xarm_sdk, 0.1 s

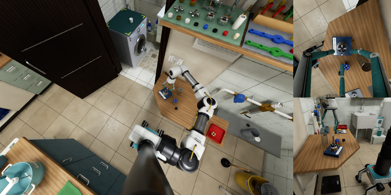R 587 64 974, 0 0 -100, 55 -83 0, 59, tips 0 -36 199, 31 18 199, -31 18 199. Base. Camera 28 23 1977, 31 18 -93, 48 -88 0
arm.set_servo_cartesian([586.7, 63.7, 974.2, -179.9, 0.0, 33.5])
arm.set_gripper_position(286)
arm.move_thumb(0.0, -35.8, 199.2)
arm.move_index(31.0, 18.1, 199.1)
arm.move_middle(-30.6, 18.2, 198.8)
base.move(0.0, 0.0, 0.0)

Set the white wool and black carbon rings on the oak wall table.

arm.set_servo_cartesian([586.6, 63.1, 968.1, -180.0, 0.0, 33.6])
arm.set_gripper_position(287)
arm.move_thumb(0.0, -35.6, 199.0)
arm.move_index(31.3, 18.2, 199.2)
arm.move_middle(-30.9, 18.3, 198.8)
base.move(0.0, 0.1, 0.0)
